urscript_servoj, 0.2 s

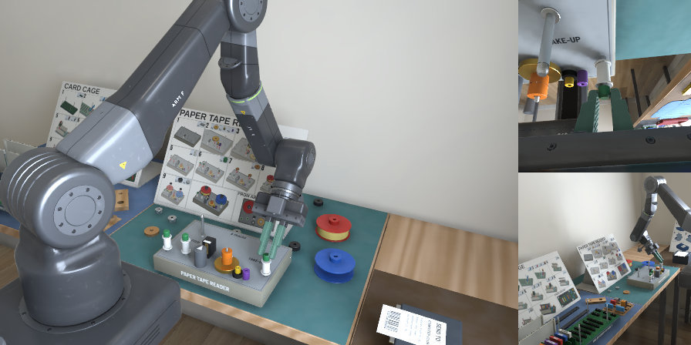R joints 15 61 88 -11 73 -8, 385 -195 848, -67 0 -74, 0 -100 0, 14. Torso joints 510. Base. Camera -298 -470 1389, 82 36 -43, 42 -91 4
servoj([0.2626, 1.0661, 1.5287, -0.1882, 1.2679, -0.1403])
rq_move(223)
set_torso([0.510])
set_base([0.000, 0.000, 0.0000])

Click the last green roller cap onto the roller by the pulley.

servoj([0.2641, 1.0680, 1.5278, -0.1887, 1.2682, -0.1414])
rq_move(188)
set_base([0.000, 0.000, -0.0001])
